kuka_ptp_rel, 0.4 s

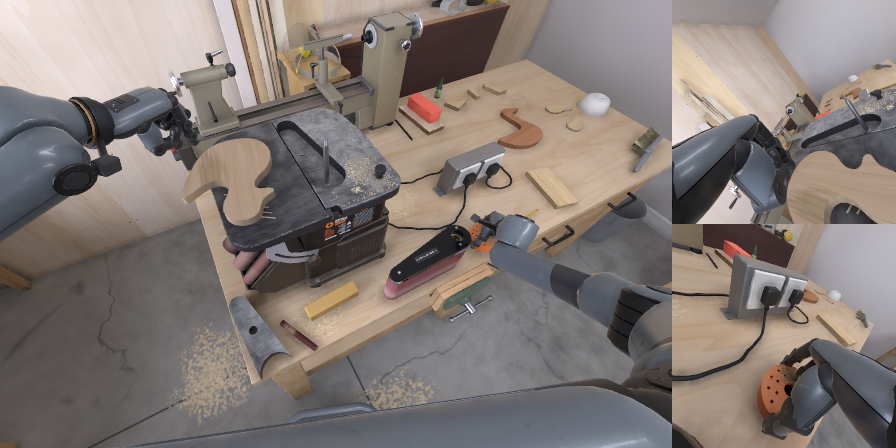R joints 22 51 -58 54 17 -22 99, 575 -506 808, 12 14 -98, 73 -68 -1, 48, tips 17 5 124, 28 95 126, 6 45 64, -14 43 56. L joints 18 75 -19 127 62 -37 18, 585 199 1232, 34 -24 -91, -74 53 -42, 0, tips 23 -44 81, 24 -48 124, 6 -44 75, -13 -40 67. Torso joints 836. Base. Head -7 54. Camera 122 -9 1581, 58 -7 -81, -12 -99 0

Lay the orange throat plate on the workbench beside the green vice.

R: GRIP(50.6)
R: SET_thumb({thumb_x -2.0, thumb_y -16.6, thumb_z 0.1})
R: SET_index({index_x 1.6, index_y 15.3, index_z -1.9})
